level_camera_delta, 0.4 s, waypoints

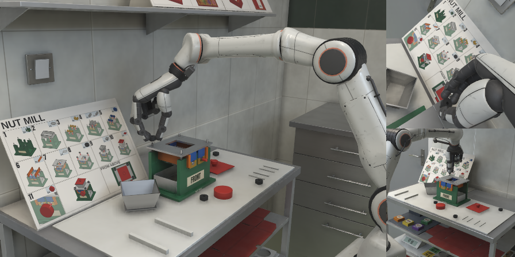R -120 340 1146, 1 100 -1, -100 1 4, 15, tips 22 46 178, 34 81 178, 8 82 178, -14 61 79, -31 59 72. Base. Camera 530, 0 27 96, 100 -2 0

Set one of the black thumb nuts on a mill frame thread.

R500502500500483499485t502513497i498492497m500495498r500500500l501500501 B500500500
